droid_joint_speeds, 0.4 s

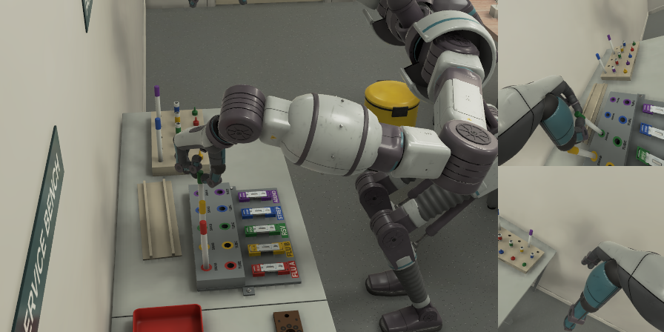R joints 143 52 -73 121 80 -97 66, 659 -160 283, 0 0 -100, 100 0 0, 119, tips 21 -14 152, 30 130 154, 6 130 155. L joints 135 76 -85 83 113 -71 -35, 755 550 162, 4 -4 -100, -75 66 -5, 1, tips 24 -41 133, 27 -70 136, 9 -54 81. Torso joints 284. Camera 792 1739 1014, -10 -82 -57, -99 11 1

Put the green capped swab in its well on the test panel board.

[0.00, 0.00, 0.00, 0.00, 0.00, 0.00, 0.00, 0.00, 0.000, 0.000, 0.000, 0.000, 0.000, 0.000, 0.000, 0.000, 0.000, -0.08, 0.03, 0.00, 0.03, 0.00, 0.08, -0.03, 1.00, 0.000, 0.000, 0.000, 0.000, 0.000, 0.000, 0.000, 0.000, 0.000, 0.000]
